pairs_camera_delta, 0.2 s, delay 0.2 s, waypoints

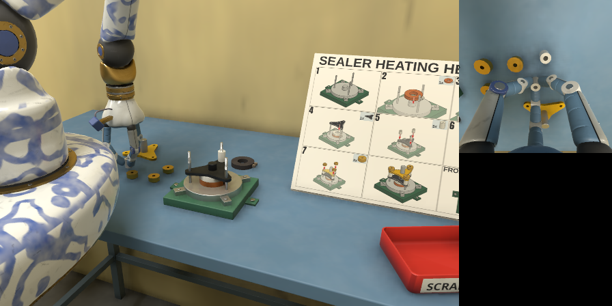R -238 15 927, 0 92 39, -61 -31 73, 11, tips 0 -13 146, 12 7 146, -11 7 146. Base. Camera 404, 0 -92 -39

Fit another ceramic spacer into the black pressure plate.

position x=+0 y=-28 z=-12 rotation rx=+0.2 ry=+0.5 rz=+0.0 grip=-11 thumb thumb_x=+0 thumb_y=+8 thumb_z=-4 index index_x=-10 index_y=-5 index_z=-6 middle middle_x=+10 middle_y=-5 middle_z=-6 | base forward=+0 left=+0 turn_left=+0.0
